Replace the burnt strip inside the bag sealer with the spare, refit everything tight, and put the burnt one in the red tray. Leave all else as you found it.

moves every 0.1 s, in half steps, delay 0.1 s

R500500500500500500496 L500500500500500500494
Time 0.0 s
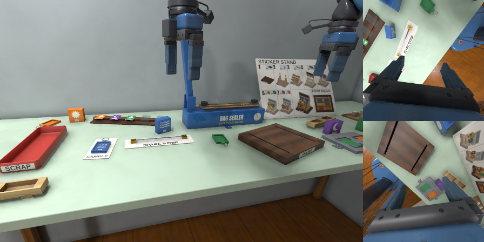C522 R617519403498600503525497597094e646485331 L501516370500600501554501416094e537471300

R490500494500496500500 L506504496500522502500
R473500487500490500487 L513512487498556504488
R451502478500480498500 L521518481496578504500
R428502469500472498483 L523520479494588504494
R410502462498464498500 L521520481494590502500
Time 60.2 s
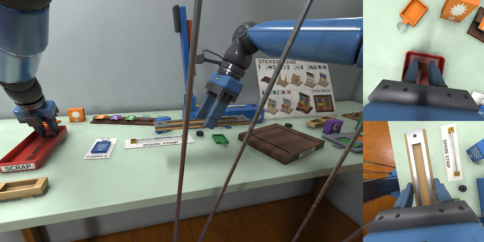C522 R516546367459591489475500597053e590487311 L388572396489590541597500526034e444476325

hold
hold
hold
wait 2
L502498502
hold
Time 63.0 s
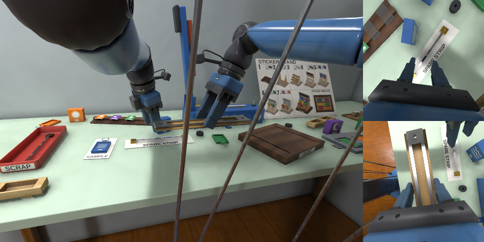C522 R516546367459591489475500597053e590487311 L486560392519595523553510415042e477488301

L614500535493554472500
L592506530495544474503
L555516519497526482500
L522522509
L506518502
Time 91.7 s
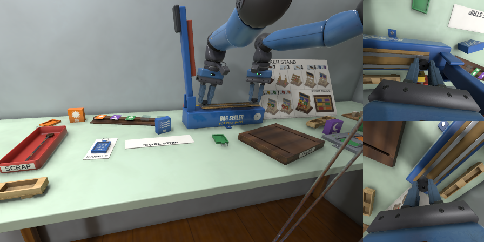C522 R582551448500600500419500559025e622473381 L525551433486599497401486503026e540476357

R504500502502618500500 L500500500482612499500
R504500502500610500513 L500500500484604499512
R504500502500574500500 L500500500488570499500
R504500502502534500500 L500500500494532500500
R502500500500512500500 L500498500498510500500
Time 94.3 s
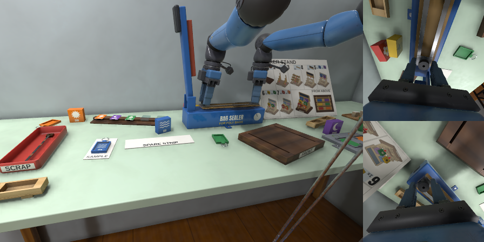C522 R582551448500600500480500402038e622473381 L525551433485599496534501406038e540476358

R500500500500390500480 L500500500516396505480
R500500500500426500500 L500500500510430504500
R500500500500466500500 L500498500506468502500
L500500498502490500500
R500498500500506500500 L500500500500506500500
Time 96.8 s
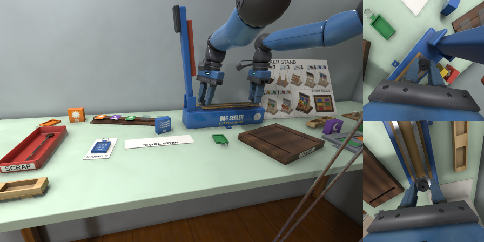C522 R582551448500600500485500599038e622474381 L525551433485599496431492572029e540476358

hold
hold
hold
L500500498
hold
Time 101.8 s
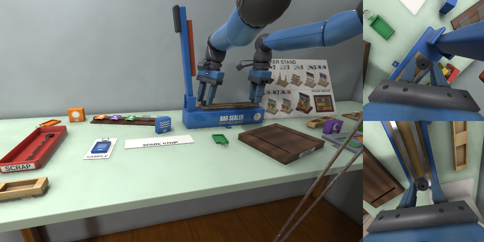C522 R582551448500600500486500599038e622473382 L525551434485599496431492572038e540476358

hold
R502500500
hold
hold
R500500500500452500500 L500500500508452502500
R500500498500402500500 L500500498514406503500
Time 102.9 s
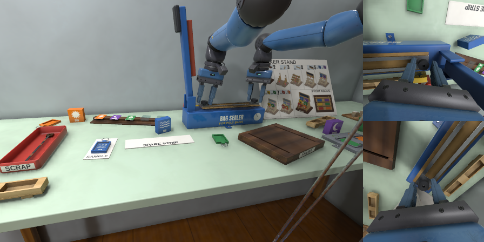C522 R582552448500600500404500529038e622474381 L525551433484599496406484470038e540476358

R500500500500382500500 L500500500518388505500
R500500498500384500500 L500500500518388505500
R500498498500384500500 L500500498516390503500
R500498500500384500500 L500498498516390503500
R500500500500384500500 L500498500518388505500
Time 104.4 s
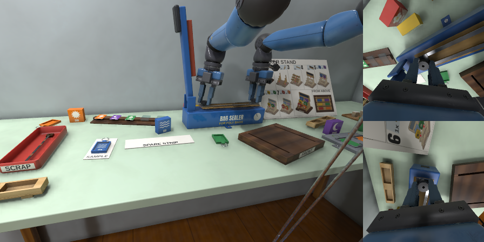C522 R582552448500600500550500413027e622473382 L525551433485599496586511450027e540476358

R500500500500614500500 L500498500484608497500
R500500500500618500500 L500498500482610497500
R500500500500616500500 L500498500482612495500
R500500500500616500500 L500500500480612495500
R500500502500616500500 L500500500480612495500
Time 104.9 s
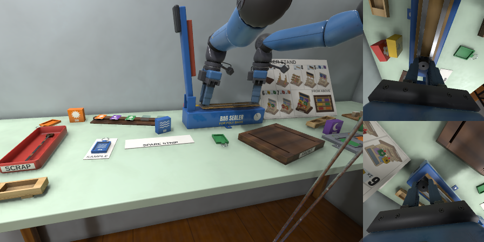C522 R582552448500600500458500409027e622474381 L525551433484599497513499401027e540476357

R500500502500618500500 L500500500480612495500
R502500502500618500500 L500500500480612497500
R502500502500616500500 L500500500478612499500
R502500502500616500500 L500500500478612499500
R502500502500616500500 L500500500480612499500
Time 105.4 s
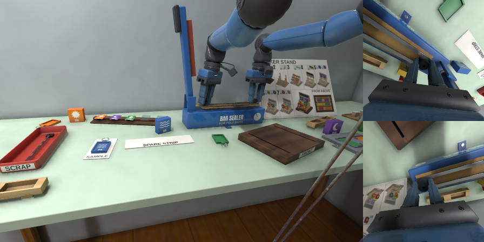C522 R582552448500600500400500496027e622474381 L525551433486599498420487442027e540476357

R502500502500618500500 L500500500480612499500
R502500502500618500500 L500500500482612499500
R504500502500616500500 L500500500482612499500
R504500502500610500511 L500498500484606499511
R504500502502574500500 L500498500490572498500
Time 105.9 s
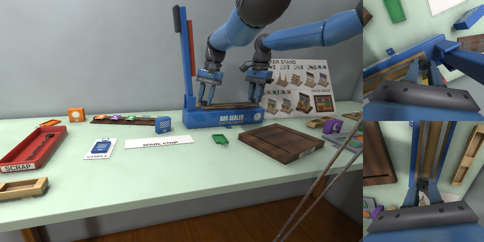C522 R582552448500600500452500588027e622473382 L525551433485599496411488544027e540476358

R504500502502534500500 L500498500496532498500
R504498500500512500500 L500498500498510498500
hold
L500500500500500500500
hold
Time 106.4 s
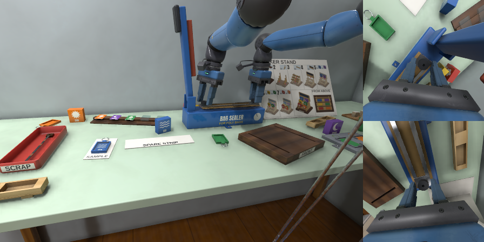C522 R583551448501600500486500599038e622473381 L525551434485599496431492572038e540476358

hold
R500500500
hold
hold
R500500500500450500500 L500500500508452502500
R500500500500402500500 L500500500514406503500
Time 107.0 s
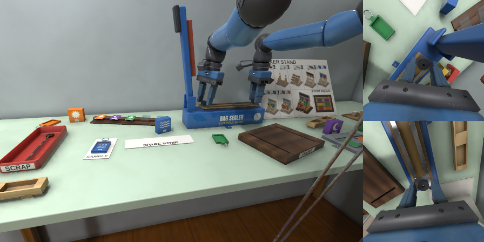C522 R582552448500600500471500596038e622473381 L525551434485599497421490561038e540476358

R500500498500386500500 L500500500516390505500
R500500498500384500500 L500500500516388505500
R500500500500382500500 L500500498518388503500
R500498500500382500500 L500498498518388503500
R500498500500384500500 L500500500516388505500
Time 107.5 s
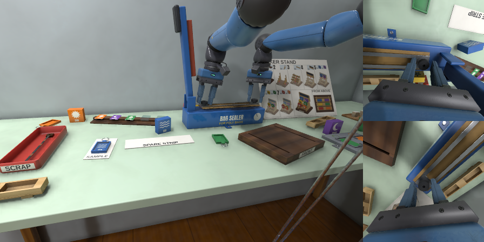C522 R582552448500600501404500529038e622474381 L525551433485599496406484470038e540476358

R500500498500384500500 L500498502516388505500
R500500500500384500500 L502498500518390505500
R500500500500382500500 L502500498518388503500
R500498500500384500500 L500500498516388503500
R500498498500384500500 L498500500516388505500
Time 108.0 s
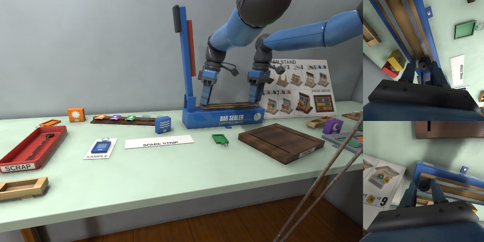C522 R582552448499600500440500420038e622474381 L525551433485599496492494400038e540476358

R500500500500384498500 L500500500518388505500
R500500500500382498500 L502500500518388505500
R500498500500382500500 L500500500516388503500
R500498500500392502480 L500498500516396503480
R500500500500428500500 L500498498512430503500
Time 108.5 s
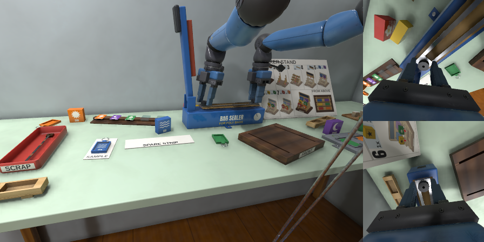C522 R582552448500600499543500410038e622473382 L525551434485599496582510444038e540475358

R500500498500466500500 L500500498506468502500
R500498498500488500500 L500500500502490500500
R500500500500506500500 L500500500498506500500
R500500500500550500500 L500500500492548498500
R500500500500594500500 L500500500486590497500
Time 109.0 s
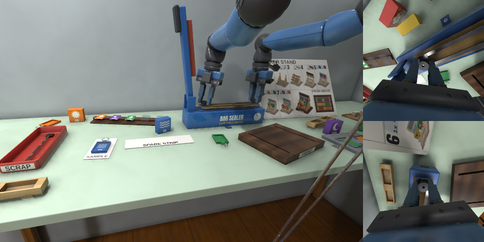C522 R582552448500600499543500409025e622473382 L525551433485599496582510443027e540476358

R500500500500612500500 L500498500484608495500
R500500500500616500500 L500498500484610495500
R500500500500616500500 L500500500482612495500
R500500500500616500500 L500500500482612497500
R500500502500618500500 L500498500482612497500
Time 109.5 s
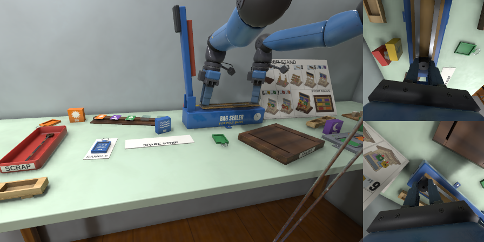C522 R582552448499600500449500414025e622473382 L525551433485599497502497400026e540476358

R500500502500618500500 L500498500480612497500
R502498502500616500500 L500498500480612497500
R502498502500616500500 L500498500480612499500
R502498502500618500500 L500498500480612499500
R502498502500618500500 L500498502482612499500
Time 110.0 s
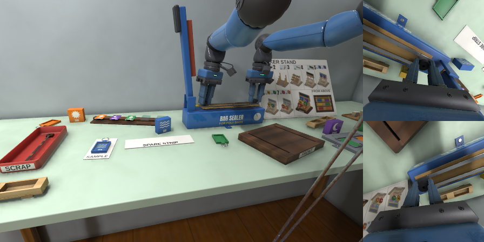C522 R582552448499600500400499508025e622474381 L525551433486599497414486451026e540476357

R502498502500616500500 L500498502482612499500
R502498502500616498500 L500498502484612497500
R504498502500616498500 L500498502484612497500
R504498502500610500513 L500498502484606497512
R504498502500574500500 L500498502490570498500
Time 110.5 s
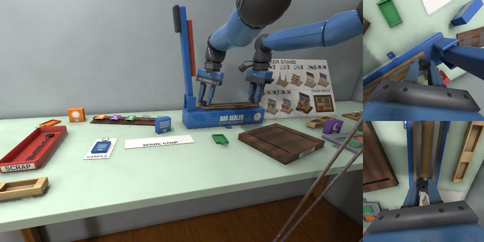C522 R582552448500600500461500592025e622474381 L525551433485599496416489553026e540476358

R504498502500534498500 L500498502496532498500
R504498502500512498500 L500498502498512500500
R504498500
hold
hold
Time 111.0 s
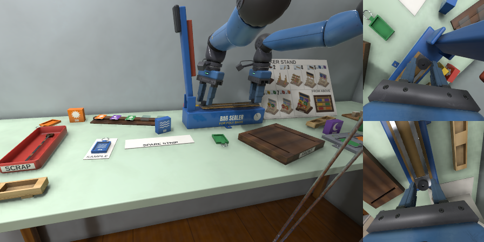C522 R583552448500600500486500599038e622473381 L525551434484599496431492572038e540476358

hold
hold
hold
R500500500500450500500 L502500498508452502500
R500500500500402500500 L502500500514404503500
R500500500500386500500 L500500500516390503500
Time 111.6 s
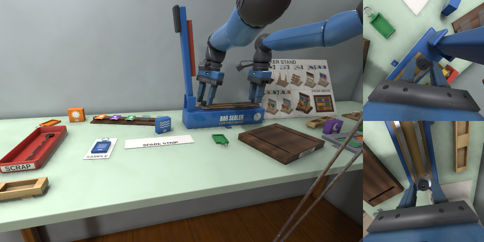C522 R582552448500600501471500596038e622473381 L525551433485599496422490561038e540476358

R500500500500384500500 L500500500518390505500
R500500500500382500500 L500500498518388505500
R500500498500382500500 L500498500518388503500
R500500498500384500500 L500498500516388503500
R500498500500384500500 L500500500516388505500
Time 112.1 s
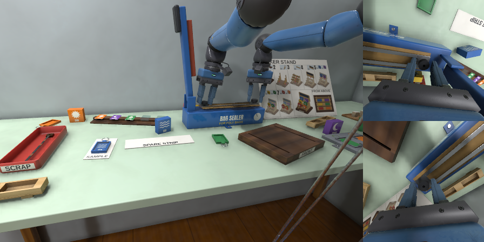C522 R582552448500600501400500507038e622474381 L525551433485599496414485451038e540476358

R500498500500384500500 L500500500516388505500
R500500500500384498500 L500500500518388505500
R500500500500382498500 L500498500518388505500
R500498500500382500500 L500500498518388503500
R500498498500384500500 L500500498518388503500
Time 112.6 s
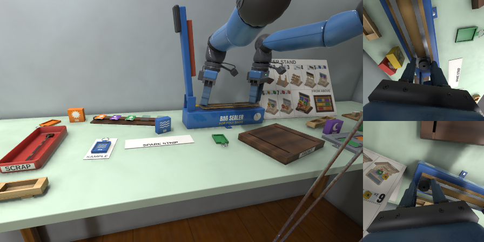C522 R582552448500600500440500420038e622473382 L525551434484599496492494400038e540476358

R500500498500384500500 L500500498516388505500
R500500500500384500500 L500498500516388505500
R502500502500390500480 L502498500516396503480
R502498500500426500500 L500500500512430501500
R500498500500466500500 L500500500506468502500
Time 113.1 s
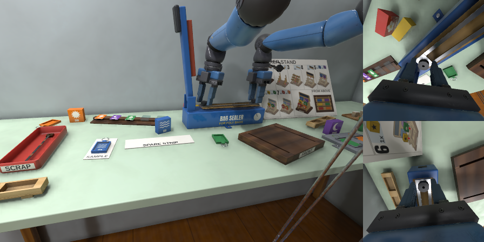C522 R582552448500600499549500413038e622473382 L525551433485599496585510449038e540476358

L500500500502490502500
R500500500500506500500 L500498500498506500500
R500500498500550500500 L500498500492546498500
R500500498500594500500 L500498500488590497500
R500500498500612500500 L500498500484610497500
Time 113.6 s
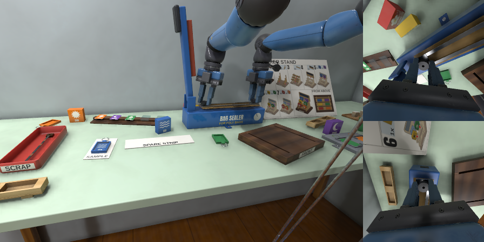C522 R582552448500600500533500406027e622473382 L525552433485599495576508436027e540476358

R500500500500616500500 L500498500484612497500
R500500500500618500500 L500500500482612495500
R500500502500616500500 L500500500480610495500
R500498502500616500500 L500500500480612495500
R500498502500618500500 L500500500480612495500
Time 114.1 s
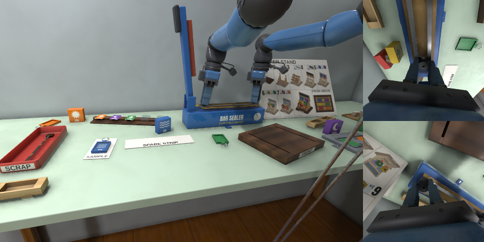C522 R582552448500600500431500427027e622474381 L525551433484599497481494402027e540476357

R500498502500618500500 L500500500480612497500
R500498504500616500500 L500500500478612499500
R500498504500616500500 L500500500478612499500
R502498504500618500500 L500500500480612499500
R502498504500618500500 L500500500480612499500
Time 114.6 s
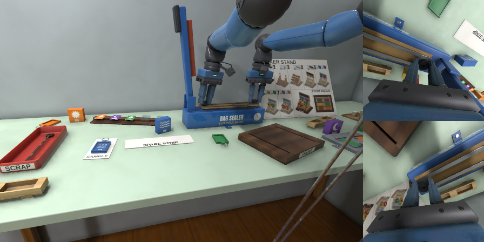C522 R582552447500600500404500529027e622474381 L525551433486599497406486470028e540476357

R504498504500616500500 L500500500482612501500
R504498504500616500500 L500500500482612499500
R506498504500610500511 L500500502484606499511
R506498502500574498500 L500500502490572498500
R506498502500536498500 L500500502496532498500
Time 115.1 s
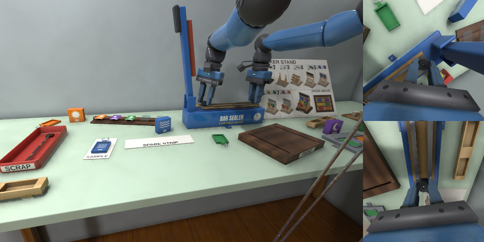C522 R582552448500600500470500595027e622473381 L525551433485599496421490560027e540476358

L500500502498510498500
hold
L500500498500500500500
hold
L500500498
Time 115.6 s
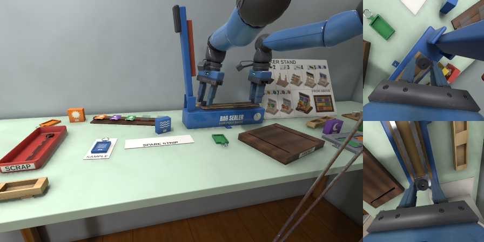C522 R583552448500600500486500599038e622473382 L525551434485599496431492572039e540476358

hold
hold
hold
R500500500500452500500 L500500500508452502500
R500500500500402500500 L500500500514406503500
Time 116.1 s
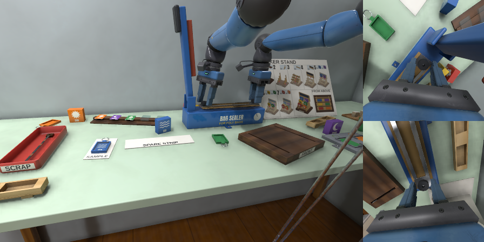C522 R582552448500600500472500596038e622473382 L525551434485599496421490561039e540476358

R500500500500384500500 L500500498516390505500
R500500500500384500500 L500498500516388505500
R500500498500384500500 L500500500518388505500
R500500498500384500500 L500500500518388505500
R500498500500382500500 L500500498516388503500
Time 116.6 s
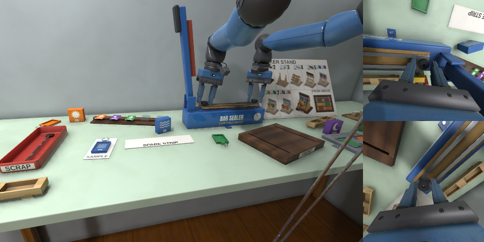C522 R582552448500600501404500529038e622473381 L525552434484599496406484470039e540476358

R500498500500382500500 L500498500516388503500
R500500500500384500500 L500498500518388505500
R500500498500384500500 L502500498518388505500
R500500498500384500500 L502500498518390505500
R502500500500384500500 L500500500516390503500
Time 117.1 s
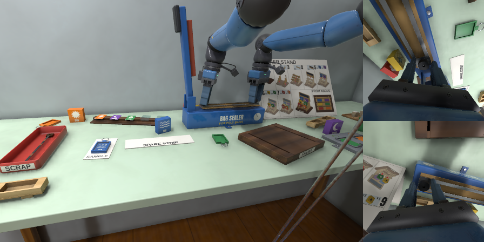C522 R582552448499600500440500420038e622474381 L525552433484599496492495400039e540476358

R502498500500384500500 L500500500516388503500
R500498500500382500500 L500498500518388505500
R498500500500382500500 L500498500518388505500
R500500500502392500480 L500500500516396503480
R500498500502428500500 L500500500510430504500
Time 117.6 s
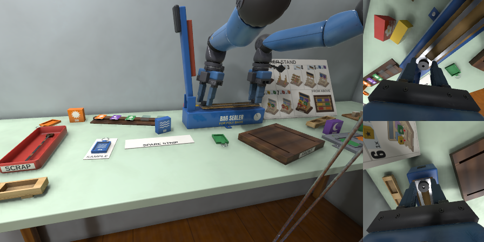C522 R582552448499600500543500410038e622473382 L525552434485599496582510443039e540476358

R500498498500466500500 L500500498504468502500
R500500500500488500500 L500498500502488500500
R500500498500506500500 L500498500500504500500
R500500498500550500500 L500498500494548498500
R500500498500594500500 L500498500486590497500
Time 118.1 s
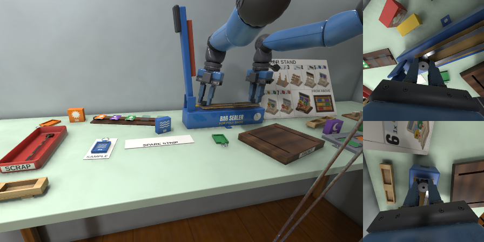C522 R582552448500600500550500413025e622473382 L525552433485599496586511450027e540476358

R500500500500612500500 L500500500484608495500
R500500500500616500500 L500500500484612495500
R500500500500618500500 L498500500482612497500
R500500500500616500500 L498500500482612497500
R500500502500616500500 L498498500482612497500
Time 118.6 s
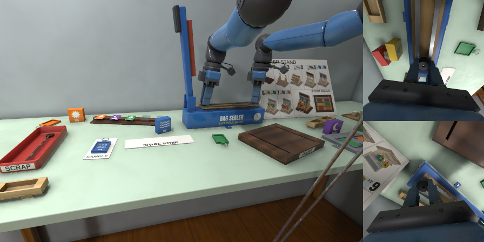C522 R582552448500600500448500414025e622474381 L525552433485599497502497400026e540476358

R500500502500618500500 L498498500480612497500
R500500502500618500500 L498498500478612497500
R502500502500616500500 L498498502480612499500
R502498502500616500500 L498498502480612499500
R502498502500616500500 L500498502482612499500
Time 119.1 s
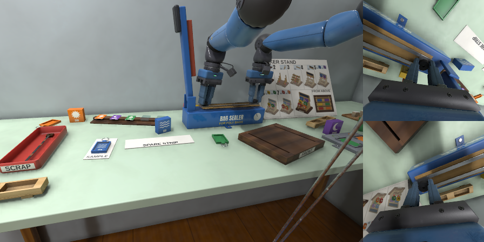C522 R582552448500600500402500518025e622474381 L525552433486599497409486460026e540476357

R502498502500618500500 L500498502482612499500
R504498502500618500500 L500498502482612499500
R504498502500618500500 L500498502482612497500
R504498502500610500513 L500498502484606497512
R504498502500574500500 L500498502490572498500
